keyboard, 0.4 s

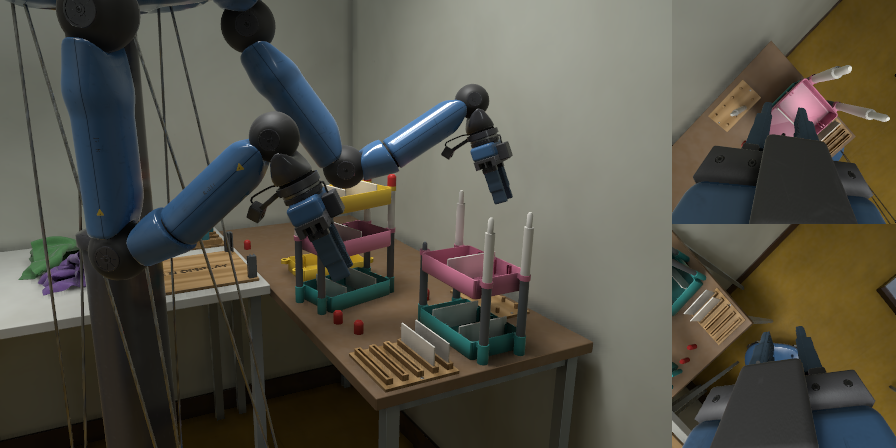R 5 312 882, 43 90 -5, -12 0 -99, 34. L 373 301 1318, 32 93 -20, -50 -1 -87, 34. Base. Camera 636, 0 27 96, 100 1 0

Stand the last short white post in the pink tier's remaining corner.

L> d26 f27 w77 k1 e7 l2
